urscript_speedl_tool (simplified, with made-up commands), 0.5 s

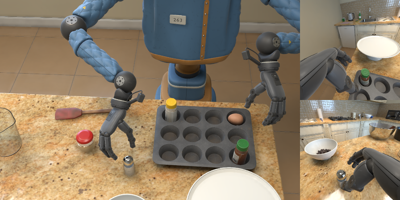R -124 1017 687, 32 84 -44, -82 0 -58, 55, tips 17 10 124, 27 82 125, 6 81 125, -16 82 121. L 314 928 757, -39 88 -27, -55 2 84, 69, tips 17 -4 124, 27 -90 125, 6 -89 125, -16 -90 121. Camera 2033, -2 75 66, 100 3 0

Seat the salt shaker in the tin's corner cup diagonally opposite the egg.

right: speedl(in_tool([0.002, -0.001, 0.083, 0.00, 0.00, 0.00]), a=5)
right: rq_move(153)
right: set_thumb([0.001, 0.010, 0.000])
right: set_index([-0.003, -0.015, 0.000])
right: set_middle([0.000, -0.017, 0.000])
right: set_ring([0.001, -0.016, 0.000])
left: speedl(in_tool([0.000, 0.000, 0.000, 0.00, 0.00, 0.00]), a=5)
left: rq_move(71)
left: set_thumb([0.000, 0.000, 0.000])
left: set_index([0.000, 0.000, 0.000])
left: set_middle([0.000, 0.000, 0.000])
left: set_ring([0.000, 0.000, 0.000])
